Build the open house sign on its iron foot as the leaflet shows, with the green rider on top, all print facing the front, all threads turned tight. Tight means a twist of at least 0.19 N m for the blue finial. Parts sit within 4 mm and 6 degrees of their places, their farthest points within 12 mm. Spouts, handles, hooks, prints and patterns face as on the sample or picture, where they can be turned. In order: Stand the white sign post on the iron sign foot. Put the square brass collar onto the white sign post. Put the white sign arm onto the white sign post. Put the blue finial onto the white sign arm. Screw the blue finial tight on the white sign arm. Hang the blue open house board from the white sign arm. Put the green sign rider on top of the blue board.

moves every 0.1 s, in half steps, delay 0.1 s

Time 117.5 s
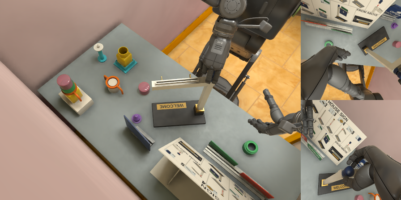C565 R554664354508600497457501410030t515524624i524569625m506569625r490540566l478539560e498608428 L586665324476545586510413548096t515512623i521394624m504394625r487393622l472396602e660661326

Rt499500500i500495500m500495500
Rt500498500i500495500m500500499
Ri500495500m500500499
Ri500495500
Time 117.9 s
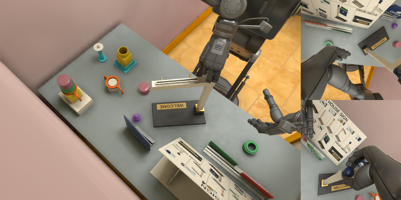C565 R554664354508600497456501410026t515524624i524563625m506566625r490540566l478539560e499608428 L586665324476545586510413548096t515512623i521394624m504394625r487393622l472396602e660661326

Ri500497500
Rt500505499i499499499m500498499l501500499
Rt501509499i499498499m500497499r500500497l501500497
hold
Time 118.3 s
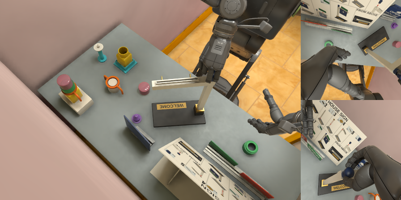C565 R554664354508600497456501410024t515525624i524561625m506565624r490540565l479539559e499608428 L586665324476545586510413548096t515512623i521394624m504394625r487393622l472396602e660661326

Ri499496499r500500497
Rt500508498i499495498m500496499r500500497l500500497
Rt500509498i499494498r500500497
R498498504502508500500t501513497i499493498m500494498r500500497
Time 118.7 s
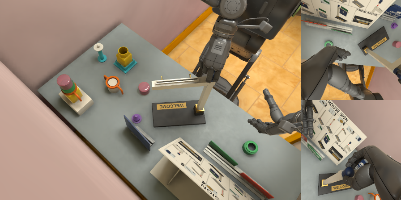C565 R554664354508600497456501410022t515525624i524561625m506565625r490540562l479539556e499608428 L586665324476545586510413548096t515512623i521394624m504394625r487393622l472396602e660661327

R498498504504534499500t501515496i499492498m499493498r500500497l501501498
R500498504504560499500t501516495m499493497l501501498
R502498502504574499500t502518495i498491497m499491497r500501498l500501498
R502498502506576499500l500501498
